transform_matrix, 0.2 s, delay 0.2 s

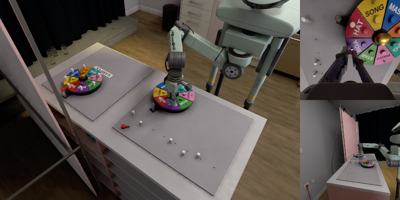R 607 -158 107, 0 0 -100, -100 -8 0, 11. Base. Camera 1236 188 855, -55 -42 -72, -60 80 -1
matrix: 0.082 -0.997 0.005 0.607 -0.997 -0.082 -0.003 -0.158 0.003 -0.004 -1.000 0.107; gripper: 0.011
base: 0.000 0.000 0.000

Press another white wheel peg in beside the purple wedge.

matrix: 0.082 -0.997 -0.002 0.599 -0.997 -0.082 0.001 -0.157 -0.001 0.002 -1.000 0.101; gripper: 0.000
